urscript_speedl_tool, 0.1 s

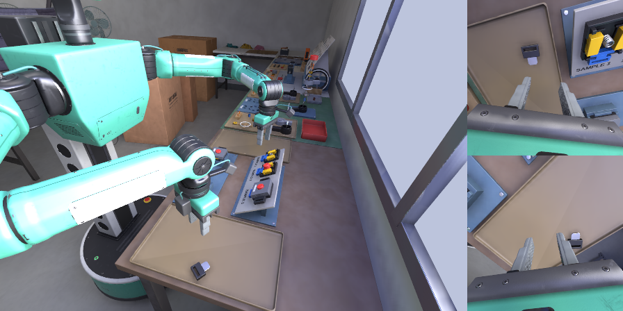R -75 442 333, 0 100 0, 70 0 -71, 39. L 140 442 762, 0 100 0, -65 0 -76, 48. Base. Camera 521, 2 57 82, 100 -3 0

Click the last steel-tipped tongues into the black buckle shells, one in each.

speedl(in_tool([-0.128, 0.157, 0.037, 0.02, 0.00, 0.40]), a=5) # right
rq_move(164) # right
speedl(in_tool([0.135, -0.077, 0.051, -0.01, 0.04, -0.77]), a=5) # left
rq_move(143) # left
set_base([0.000, 0.000, 0.00])
